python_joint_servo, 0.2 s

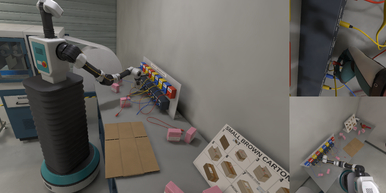R joints 39 18 60 20 -76 143, 644 -394 67, 81 31 -50, -40 -35 -85, 0, tips 18 36 106, 19 57 107, 7 43 65, -10 41 57, -20 38 54. Torso joints 435. Base. Camera -712 -1118 764, 79 39 -47, 48 -87 9
arm.servo_j([0.673, 0.317, 1.043, 0.350, -1.322, 2.490])
arm.gripper.move(0.000)
arm.move_thumb(0.018, 0.036, 0.106)
arm.move_index(0.019, 0.057, 0.107)
arm.move_middle(0.007, 0.043, 0.065)
arm.move_ring(-0.010, 0.041, 0.057)
arm.move_little(-0.020, 0.038, 0.054)
torso.move(0.435)
base.move(0.000, 0.000, 0.000)

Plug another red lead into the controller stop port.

arm.servo_j([0.697, 0.317, 1.000, 0.349, -1.305, 2.477])
arm.gripper.move(0.001)
arm.move_thumb(0.022, 0.062, 0.087)
arm.move_index(0.025, 0.032, 0.088)
arm.move_middle(0.007, 0.043, 0.064)
arm.move_little(-0.020, 0.038, 0.055)
